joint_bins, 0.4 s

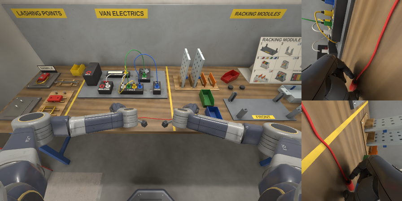R joints 39 62 -106 95 9 -93 54, 508 -240 13, 0 -63 -78, 100 0 1, 15, tips 14 25 124, 15 67 125, 6 44 74, -10 40 66, -21 39 59. L joints 30 64 -107 92 14 -95 60, 512 202 13, 1 63 -78, -100 1 -1, 15, tips 14 -26 124, 15 -68 125, 6 -43 74, -10 -40 66, -22 -39 59. Torso joints 553. Base. Head 0 49. Camera 110 0 612, 66 0 -75, 0 -100 0

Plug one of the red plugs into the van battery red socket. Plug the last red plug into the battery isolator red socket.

128 128 128 128 128 128 128 19 128 133 128 129 123 128 128 128 128 128 128 128 128 128 128 128 128 128 128 128 128 128 0 128 123 128 128 131 128 128 128 128 128 128 128 128 128 128 128 128 128 128 128 128
